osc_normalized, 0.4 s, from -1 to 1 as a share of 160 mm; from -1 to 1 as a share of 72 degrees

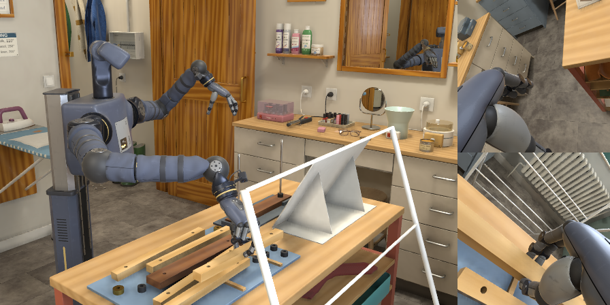R 629 -541 103, -8 -14 -99, 85 -52 1, 22, tips 15 28 124, 23 65 125, 5 65 125, -9 40 59, -21 40 53. L 418 445 278, 0 0 -100, -100 0 0, 96, tips 15 12 123, 21 -106 124, 4 -106 125, -13 -107 122, -28 -104 102. Base. Camera 760 -1720 687, -14 96 -26, 99 14 0

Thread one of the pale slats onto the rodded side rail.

[-0.254, 0.355, 0.390, 0.000, 0.000, 0.000, 0.85, 0.000, 0.000, 0.000, 0.000, 0.000, 0.000, 0.000, 0.000, 0.000, -0.003, 0.005, -0.006, -0.001, 0.005, -0.006, 0.000, 0.000, 0.000, 0.000, 0.000, 0.000, -1.00, 0.000, 0.000, 0.000, 0.000, 0.000, 0.000, 0.000, 0.000, 0.000, 0.000, 0.000, 0.000, 0.000, 0.000, 0.000, 0.000, 0.000, 0.000]
